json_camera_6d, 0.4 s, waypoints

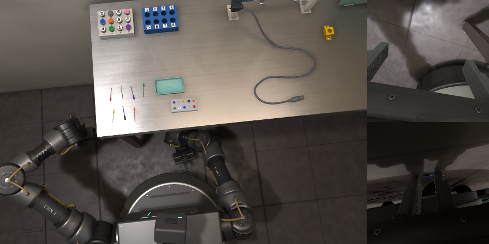R 22 267 1707, 20 83 51, 96 -27 6, 20. L -420 79 1358, 0 24 97, 98 -18 4, 110. Camera 1744, 1 -17 -99
{"right": {"position": [0.022, 0.267, 1.707], "rotation": [-0.187, -0.481, 0.857, 0.961, -0.270, 0.058], "gripper": 0.020}, "left": {"position": [-0.420, 0.079, 1.358], "rotation": [-0.186, -0.954, 0.236, 0.983, -0.181, 0.044], "gripper": 0.110}}

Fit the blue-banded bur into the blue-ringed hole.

{"right": {"position": [0.022, 0.267, 1.709], "rotation": [-0.187, -0.481, 0.857, 0.961, -0.271, 0.058], "gripper": 0.020}, "left": {"position": [-0.420, 0.079, 1.358], "rotation": [-0.186, -0.954, 0.236, 0.983, -0.181, 0.044], "gripper": 0.110}}
